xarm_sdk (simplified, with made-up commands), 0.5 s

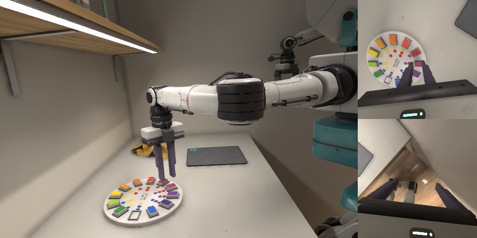R 407 -170 997, 0 0 -100, 0 -100 0, 128. L 338 576 839, 0 0 -100, 1 -100 0, 28. Camera -257 863 1165, 84 -49 -21, -52 -85 -8
right.set_servo_cartesian([407.0, -169.5, 996.8, -180.0, 0.0, -0.1])
right.set_gripper_position(850)
left.set_servo_cartesian([337.7, 575.9, 839.4, -179.9, 0.2, 0.3])
left.set_gripper_position(188)

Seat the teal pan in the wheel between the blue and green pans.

right.set_servo_cartesian([406.9, -169.5, 996.8, -179.9, 0.0, -0.1])
left.set_servo_cartesian([415.2, 487.1, 839.5, -180.2, 0.3, 6.7])
